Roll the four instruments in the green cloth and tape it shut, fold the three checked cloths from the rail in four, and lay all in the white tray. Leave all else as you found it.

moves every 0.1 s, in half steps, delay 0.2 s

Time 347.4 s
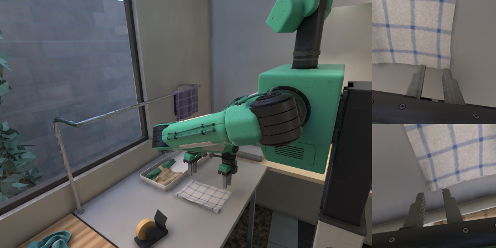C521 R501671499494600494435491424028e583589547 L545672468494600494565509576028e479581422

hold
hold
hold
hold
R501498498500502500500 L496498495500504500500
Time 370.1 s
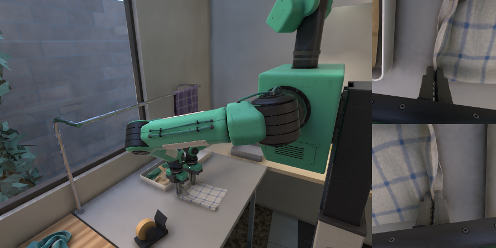C521 R500684492499600493418503558004e583606535 L483681471501600502581500442003e463569398

R502476501503502503500 L502474499e496482501
R501470502503500503500 L502470499502500501500e495480497
R501470502504500505500 L502468499503500503500
R499470504 L501466502
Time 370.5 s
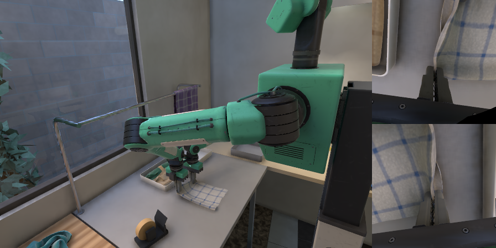C521 R501681492497600494419501558003e584605536 L483677471501600502581500442003e462566398

R499472504503500503500 L501468502501500504500
R499472504503500503500 L501468502504500505500
R499474504503500503500 L502470501
R499482502 L502478501
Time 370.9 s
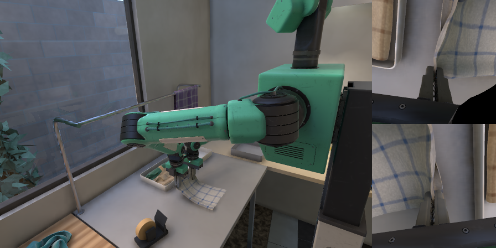C521 R500675493494600496419498558003e584603539 L483671471499600504581503442003e461562396

R500488500501500502500 L500486500501500502500
L499492498
hold
R502498501
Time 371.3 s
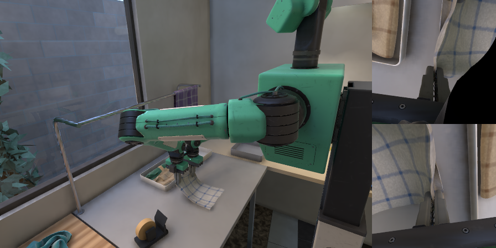C521 R500671494492600497419496558003e585602540 L483666472497600505581505442003e460559395

hold
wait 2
R502494501502500501500 L502494499501500502500
R502490501 L504490501501500504500
R504482505503500503500 L506480505504500505500
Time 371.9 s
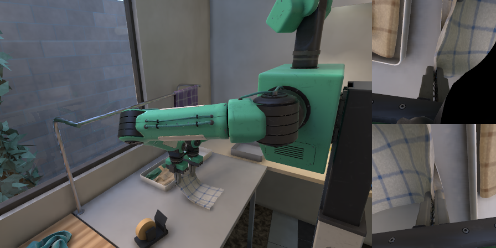C521 R500671494492600497419495558003e585602540 L483666472497600506581505442003e460558395

R503472510504498507500 L507472508504500505500
R504460513507498508500 L506462513504500507500e500476508
R504454513507500508500 L508454514507500508500e500470508
R505446517507500510500 L509448516507500510500e499464504
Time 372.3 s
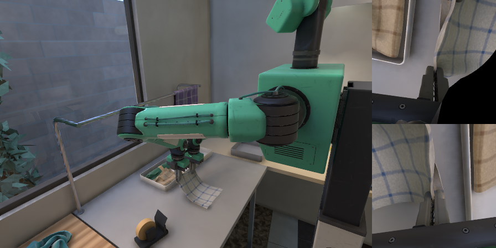C521 R500666496489599500419491558003e586600542 L484662474494600508581509442003e460556395

R506442519508500512500 L509444516510500512500
R506440519508500512500 L512440519510500512500
R506440519510498514500 L512442519510500512500
R505442524511498515500 L511444524511500515500
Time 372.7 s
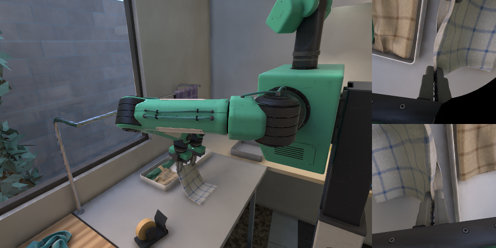C521 R501655500481598505420481557003e589596547 L485650477486598514580519443003e460549396

R506444527512500519500 L510444526512500519500
R507446531515500521500e526472523 L511446530515500521500e510470524
R507450531517500522500 L510450533517500522500e513474529
R507456531518500524500 L507456531518500524500
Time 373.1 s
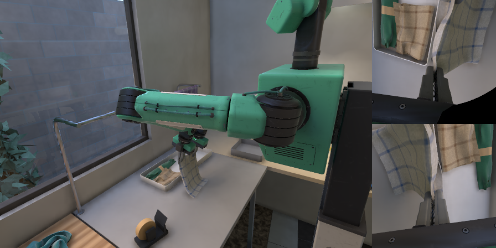C521 R502644504471595512422469555003e594591552 L487640482477595521577531445003e461542398

R507458531518500524500 L509458531516500524500
R507458531516500524500 L509458531516500524500
R507458531516500524500 L510458533518500524500
R507460531518500524500 L507460531518500524500
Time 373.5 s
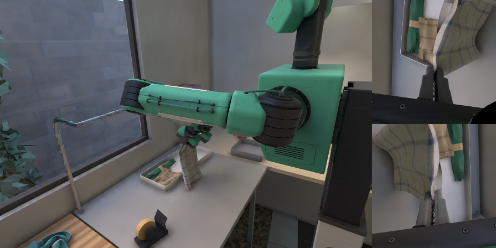C521 R504633512453585525430447549003e601586556 L489629490460585533569552451003e464537404

R506462532518500524500 L506462532516500524500
R501466531518500524500 L501466531516500524500
R497470532517500522500 L499470532518500524500e519494536
R493478533517500522500 L495476533518500524500
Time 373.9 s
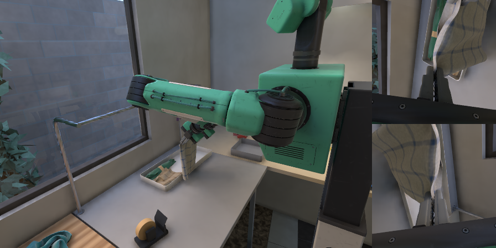C521 R505626519441573534440432542003e610584559 L491622496447574542560568457003e467535411

R491484532516498524500 L489482533516500524500
R487488533516498524500 L483490532516500524500
R483492532518500524500 L481492533516502524500
R479496534518500524500 L479494534518500524500
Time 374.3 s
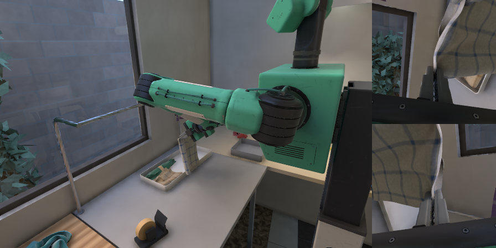C521 R503621527428555542455417532003e616584560 L489616505434555551545583468003e471535418

R477496534518500524500e510512497 L479496534518500524500
R478498536516500524500 L479498534518500524500
R479496534516500524500 L477498534516500524500
R479496534518500524500 L477498534516500524500
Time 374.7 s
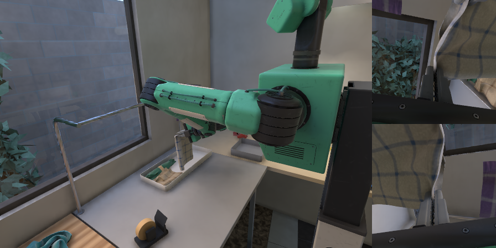C521 R499620535420536548470407520003e620587559 L485616513426536557529593479003e475540425

R475498535518500524500e498514494 L475498535516500524500e508552514
R469500537515500523500e491520490 L470498538517502522500e500572500
R462500539515500523500e486524488 L462500539517502522500e502570499
R459502538514500519500 L457502536514500519500e503562495
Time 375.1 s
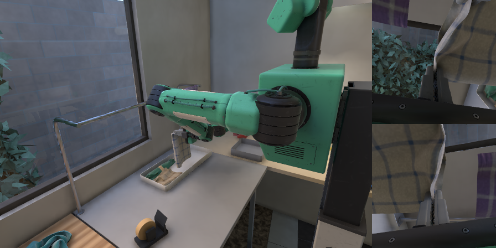C521 R494620543416518551485402510003e621591558 L480616521422518560515598489003e478547429

R457502536510500514500 L456502534508500514500e506552500
R456502534507500510500 L453504531507500510500e511534507
R453502531507500508500 L453504531507502510500e514526512
R456504528507500508500 L457502530507502508500e509534503
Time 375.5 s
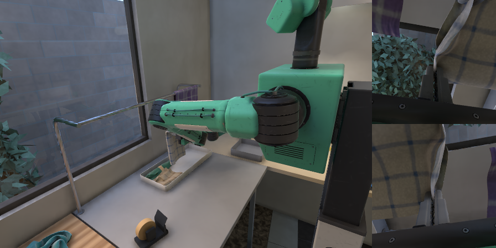C521 R484621553415501552499400500003e616595555 L470617530421501561500600499003e478560429

R460502527506500506500 L460502527504500507500e508542498
R467502521504500505500 L467502521504500505500
R476498516504500505500 L473500514504500505500
R486500508 L484498509
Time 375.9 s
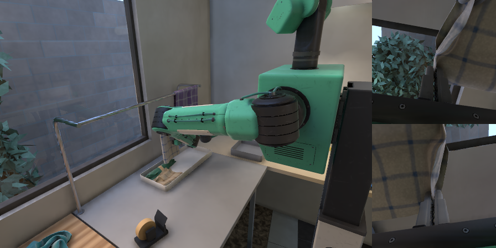C521 R475622560415494552505400496003e609597553 L461618537421494561495600503003e480567430

R493498504501500502500 L491500505501500502500
R496496499501500502500
L499498496502500501500
hold
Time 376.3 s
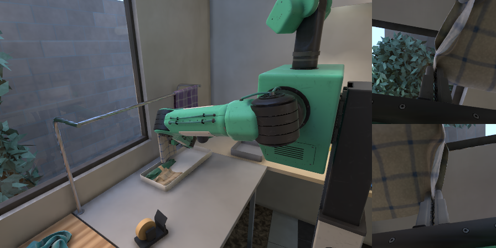C521 R472622562415491552507400495003e606598552 L457618540421492561493600504003e482569431

R501498498
hold
hold
L501496496
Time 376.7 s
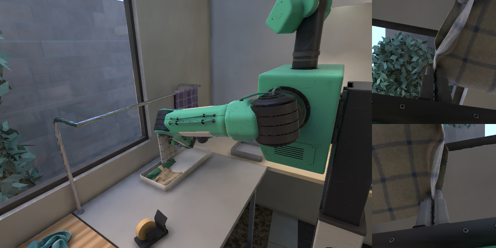C521 R471623562415491552507400495003e605598551 L457618540421491561492600505003e482570431

R501498496
L500496494
hold
hold
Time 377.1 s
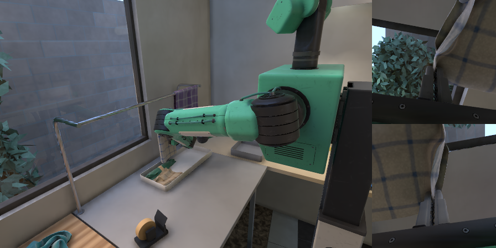C521 R471623562415491552507400495003e605598551 L457618540421491561492600505003e482570431

hold
L501498498
hold
hold
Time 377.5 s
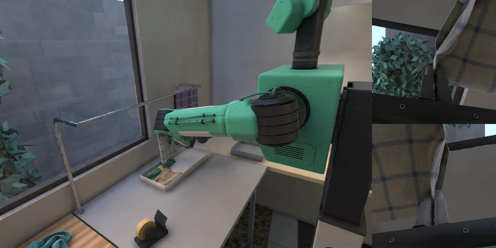C521 R471623562415491552507400495003e605598551 L457618539421491561492600505003e482570431

hold
hold
R503500497499500498500 L503500495499500498500
R505506496499500496500 L505506494496500495500
R508514493496500493500 L508514493493500492500
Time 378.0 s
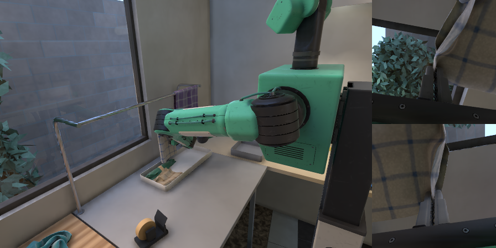C521 R471623562415491552507400495003e605598551 L457618540421491561492600505003e482570431

R514522492490500488500 L512522490492500488500
R519528488489500485500 L517526488491500484500
R523530487488500483500 L521530487488500483500e499500498
R525530486488500483500 L523530487487500483500
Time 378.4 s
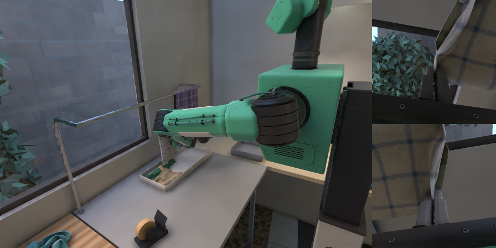C521 R473626561415498552501400499003e607598552 L459621539421498561499600501003e481570430

R525528486486500481500 L527528486488500481500
R524522484486500481500 L524524484488500481500
R524516484488500481500 L524516482486500481500
R524514484488500481500 L524514482486500481500
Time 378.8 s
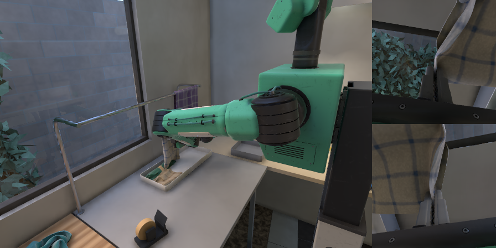C521 R477632559415512551490401507003e611596554 L463628537422513561510599492003e480570428

R524514484486500481500e500474515 L524514482488500481500
R526516482485500479500 L526516482487500479500
R527516479487500479500 L527518479485500479500e495492497
R529516479488502481500 L529518479486500481500e494488495
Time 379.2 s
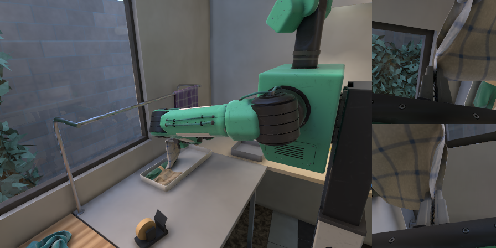C521 R483637556418531549475405518003e613592556 L469632533425531559525595482003e478568426

R529518479486502481500 L529518479486500481500
R527522479486500481500 L529520479488500481500
R527522479488500483500 L529522479488500483500
R527526479489500485500 L527526479489500485500
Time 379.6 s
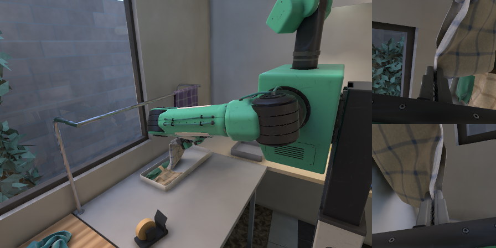C521 R489642552425547545461412528003e614588559 L475637529431548554539588472003e476566425

R527528479489500485500 L525528480489500485500
R528528481489500485500 L525530478489500485500
R526526482492500486500 L525528478492500486500
R525526480492500486500 L527528479492500486500
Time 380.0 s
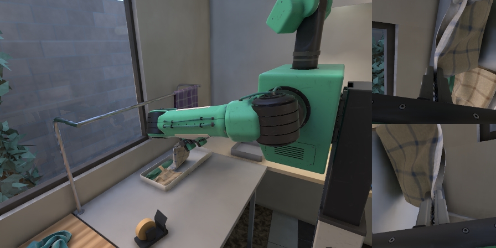C521 R495647548431560540451420535003e615586560 L480643526438560550549580465003e476568423

R527528477490500486500 L527528479490500486500e505510503
R527526479490500486500 L527528479490500486500e506508505
R525526480489500485500 L525528480490500486500e501508498
R521528481491500484500 L522530483489500485500e504516499
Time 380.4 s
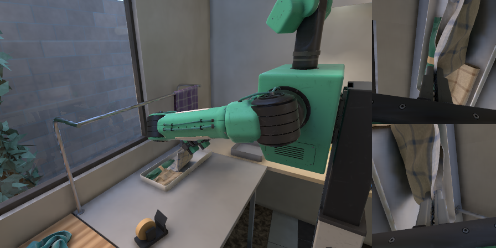C521 R500654544437569536443428540003e616586560 L486649521444570545557572459003e476570422

R515528487491500484500 L515528487491498484500e504514499
R501524498492500486500 L499526498492500486500
R488518508493500490500 L484522509492500488500
R482514510493500490500 L477520513493500490500
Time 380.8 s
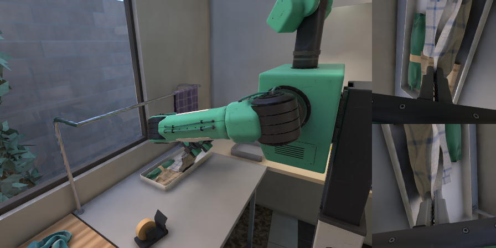C521 R505660541446578530436438545003e615585560 L490656518452579539564562454003e476573422

R482514510493500490500 L475520514495500491500
R483514512493500490500 L475520514495500491500
R483516512493500492500 L477520513493500490500
R484516509493500492500 L479522513493500490500
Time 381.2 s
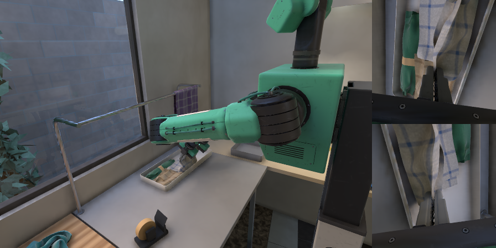C521 R502664543451583526432445548003e609584559 L487660521458584535568554451003e478575423

R486518510495500491500e467496493 L479524513495500491500
R486516508495500491500 L479524513495500491500
R486516508495500491500 L479522513493500492500
R486516508493500490500 L479522513493500492500
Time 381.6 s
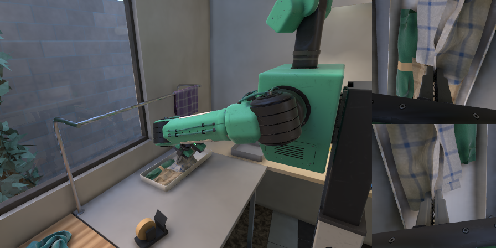C521 R498669546458588521428453551003e604584558 L481667525465589530572546448003e480578425

R488516508493502490500 L478524511495500491500
R487514506495500491500 L480520510496500493500
R491512505496500493500 L483516507496500495500
R495506504 L491512505496500495500
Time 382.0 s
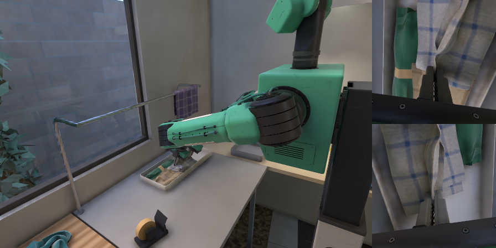C521 R494673548464592517425461553003e598584556 L476672528471592526575538446003e485582429

R496504501499500498500 L494506502
R499500498499500498500 L498500499
R501498498
hold
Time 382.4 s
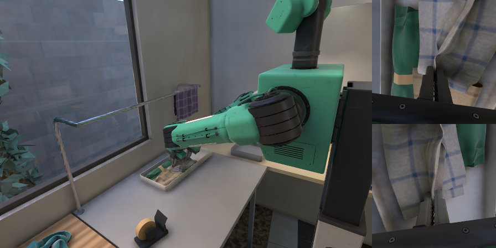C521 R493675550467593514424465554003e595585555 L474675530475594523577534445003e489585432

hold
hold
R500498500499500498500 L499498498
R496500501499500496500 L498500499
R492502502496500493500 L494502500501500502500
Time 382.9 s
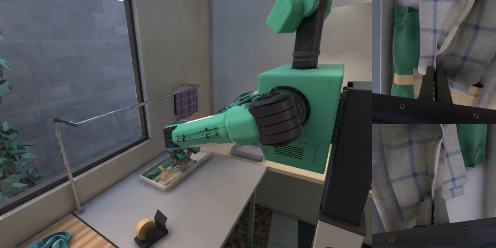C521 R493675550468594514423466554003e595585555 L473676530475594523576534445003e489585432

R491504505493500490500 L492504500
R489504505492500488500 L492504502502500501500
R487504506492500488500 L490504503503500503500
R487504506492500488500 L490504501
